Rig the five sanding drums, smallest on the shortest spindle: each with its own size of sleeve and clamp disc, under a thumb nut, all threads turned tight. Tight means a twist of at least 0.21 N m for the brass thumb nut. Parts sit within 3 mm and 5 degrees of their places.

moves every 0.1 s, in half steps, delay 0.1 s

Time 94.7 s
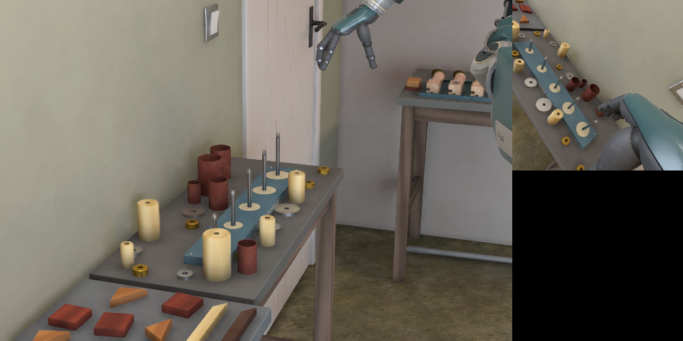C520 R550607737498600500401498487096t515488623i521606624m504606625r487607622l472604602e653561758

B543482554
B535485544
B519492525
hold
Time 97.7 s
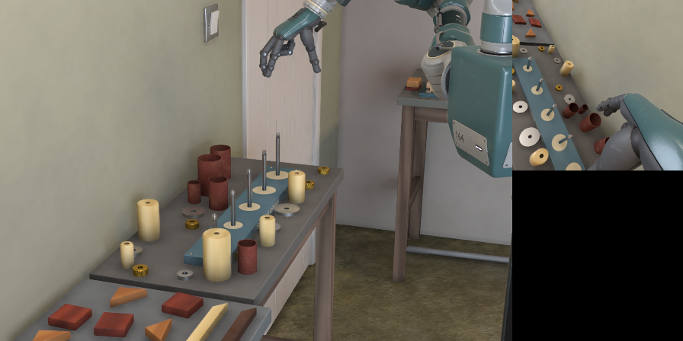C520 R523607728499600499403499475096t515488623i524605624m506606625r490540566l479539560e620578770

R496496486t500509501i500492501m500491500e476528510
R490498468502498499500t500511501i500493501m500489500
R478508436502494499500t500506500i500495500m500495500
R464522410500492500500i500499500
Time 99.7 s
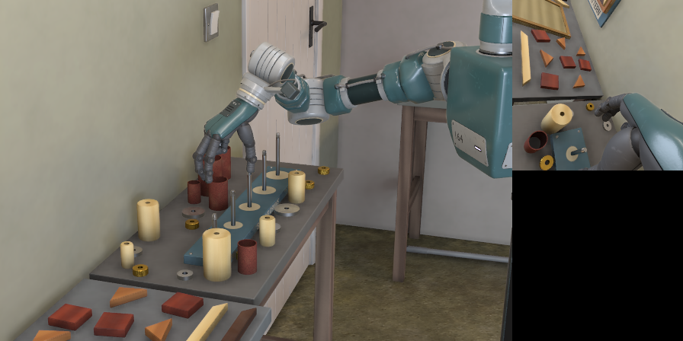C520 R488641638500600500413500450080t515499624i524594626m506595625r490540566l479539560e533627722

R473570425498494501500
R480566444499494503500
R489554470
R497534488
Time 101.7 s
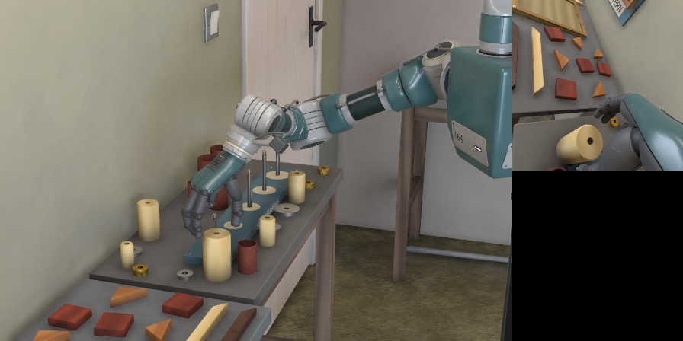C520 R484662624501600499415500447066t515508624i524589626m506588625r490540566l478539559e533636713

R502526499t500499500i500498500m500499500r500500499
R502516499r500500501l501500500
R502506499r500500501
hold
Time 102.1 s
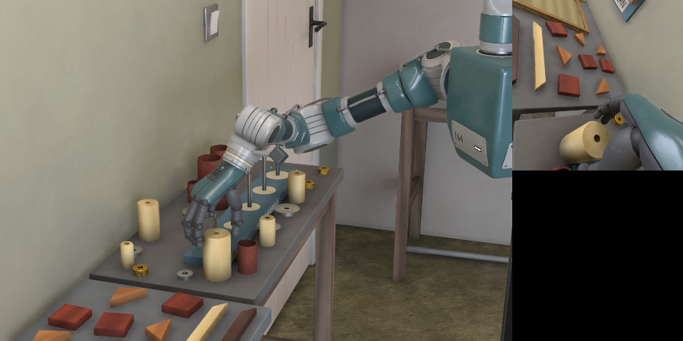C520 R484665624500600499415500447067t515506624i524588626m506588625r490540566l479539559e534638713

hold
R503500498
hold
hold
hold
R503500498
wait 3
R502500499t500506500i500496500m500495500
R502502499
Ri500496500m500495500
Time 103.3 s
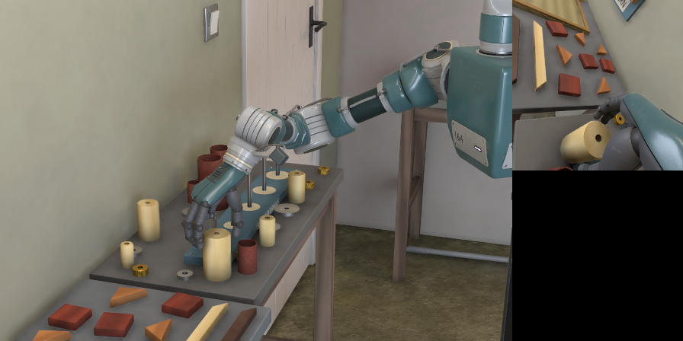C520 R484665624500600499415500447063t515508624i524586626m506586625r490540566l479539559e534638713

Rt500505500i500495500m500495500
Rt500504500m500495500
Rt500504500i500495500m500495500
Rt500504500i500495500m500495500
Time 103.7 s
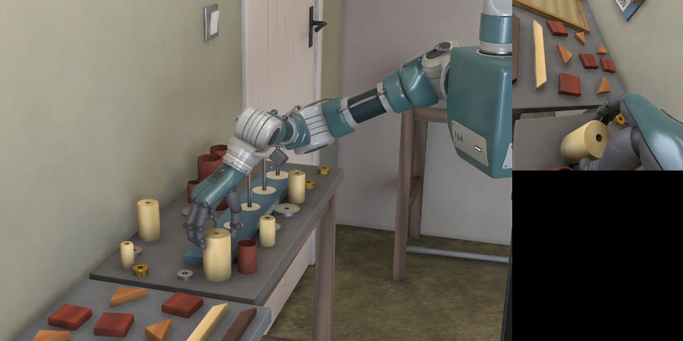C520 R484665624500600499415500447051t515514624i524580626m506580625r490540566l479539559e534639713

Rt500499500i500495500m500499500
Rt499500500i500499500
Rt500507499i500498499m500497499r500500499
Rt501516498i499495499m500493498r500500497l500500498
Rt502519497i499492499m500491498
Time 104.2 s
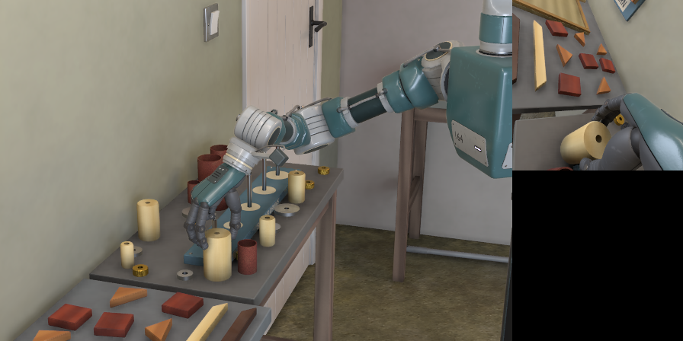C520 R484665624500600499415500447049t515514624i524578625m506578625r490540566l479539559e534639713

Rr500500497l501500497
Ri499491499m500490498r500500497
Rr500500497l501501498
R502498499r500500497l500500498
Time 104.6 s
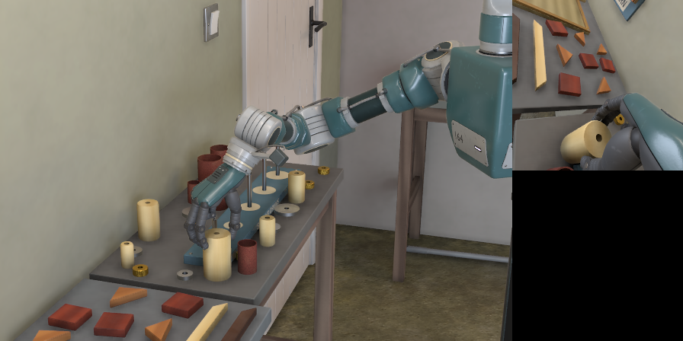C520 R484665624500600499415500447047t516516624i524577625m506578625r490540562l479539556e534639713

Rt500518497r500500497l500500498
hold
Rr500501497l500501498
hold
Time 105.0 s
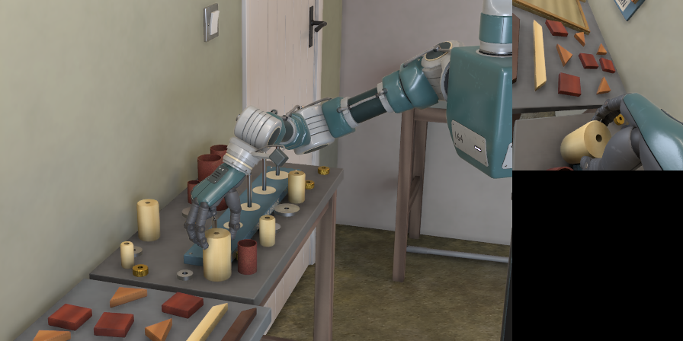C520 R484665624500600499415500447047t515516624i524577625m506578625r491540559l479540553e534639713

R502490499
R502476499r499501499l500501499
R503450501
R506422506
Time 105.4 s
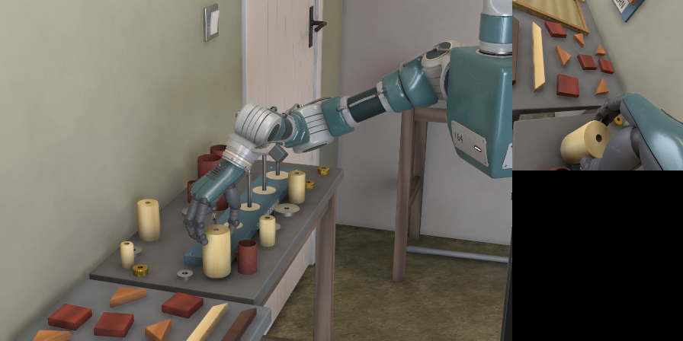C520 R484661625501600499415500447047t515516624i524577625m506578625r490541557l478541552e533637713

R510404524r500501499l500501499
R517406551
R522418575
R526432589
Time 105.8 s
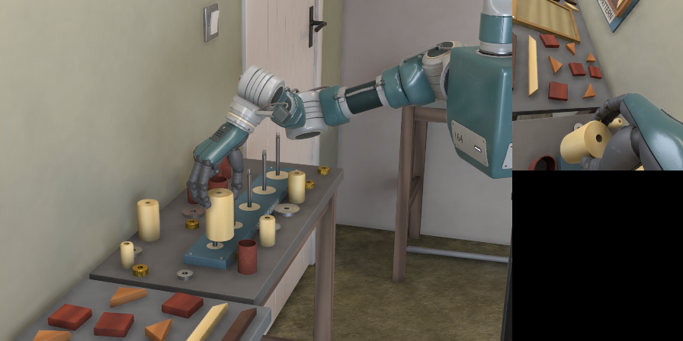C520 R487643634500600499415500447047t515516624i524577625m506578625r490542556l478542551e532629719

R529444595
R529450599
R530456601
R530462604
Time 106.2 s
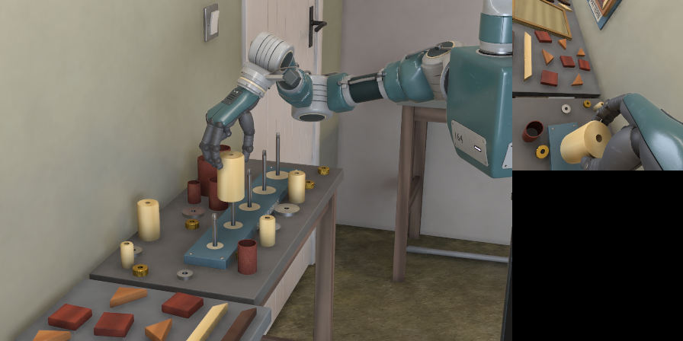C520 R492632655500600499415499447047t515516624i524577625m506578625r490542556l478542551e539624736

R530466604
R530468604
R531470605
R532474607
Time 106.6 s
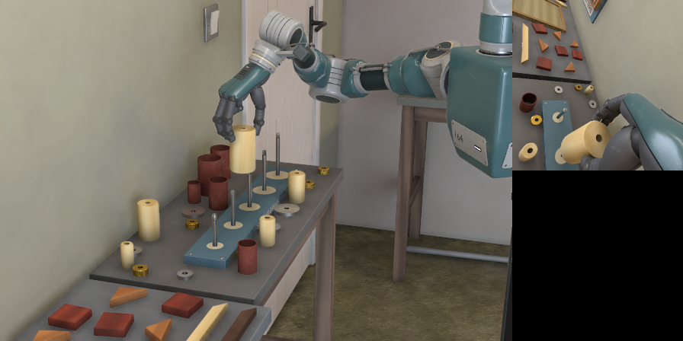C520 R497626677500600499415499447047t515516624i524577625m506578625r490542556l478542551e554617754

R532476607502500499500
R532480607
R531482605
R531484605e646356540
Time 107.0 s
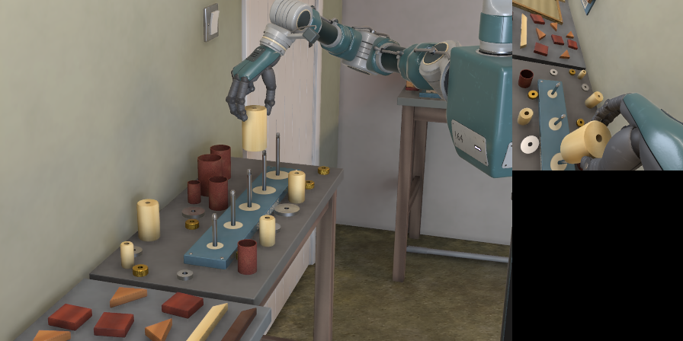C520 R504622703500600500415500447047t515516624i524577625m506578625r490542556l478542551e579598769

R530484608e636374516
R529488611e618412501
R528494612e597442495
R529498611
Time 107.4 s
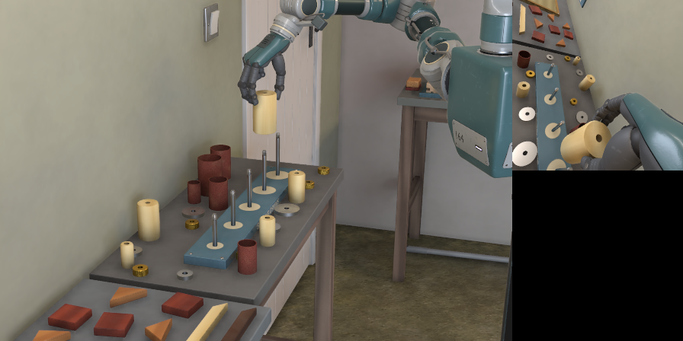C520 R509620726500600500415500447047t515516624i524577625m506578625r490542556l478542551e603578771

R531504610
R530510608500500500500
R528522600
R524536586
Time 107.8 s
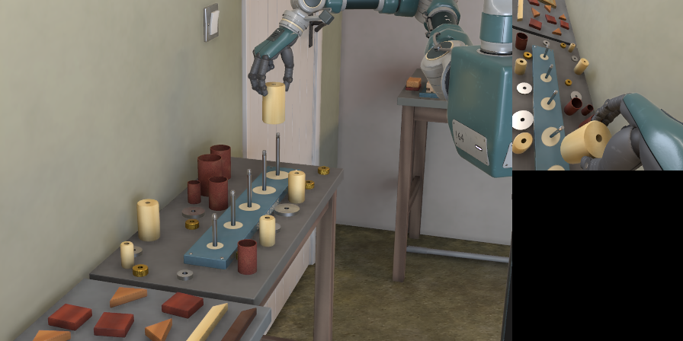C520 R514623745500600500415500447047t515516624i524577625m506578625r490542556l478542551e616577770

R518542561
R510536532
R503524510
hold
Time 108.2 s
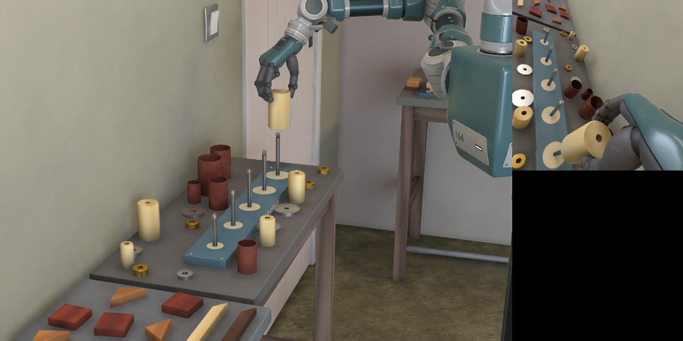C520 R517631754500600500415500447047t515516624i524577625m506578625r490542556l478542551e618578770

hold
hold
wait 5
R499506494
R498512492
